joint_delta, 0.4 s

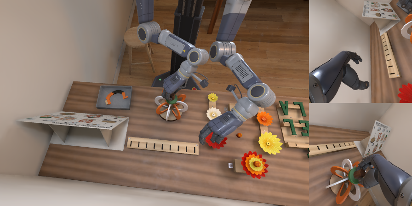R joints -33 37 -32 66 -19 -105 98, 451 72 178, 1 0 -100, 73 -68 1, 13, tips 4 33 122, 25 59 124, 6 63 125, -10 43 56, -22 42 51. L joints 11 33 18 74 36 -79 -86, 613 285 242, 40 5 -92, -58 79 -21, 71, tips 15 -4 124, 24 -90 125, 6 -89 125, -10 -40 66, -21 -39 60. Torso joints 755. Base. Camera 834 150 908, -39 -18 -90, -34 94 -4

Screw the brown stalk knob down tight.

R500495501492503507505506t500496500i500503500m500503500r500499500l501500500 L500500500501500499500499t500500500i500500500m500500500r500500500l500500500 B500500500
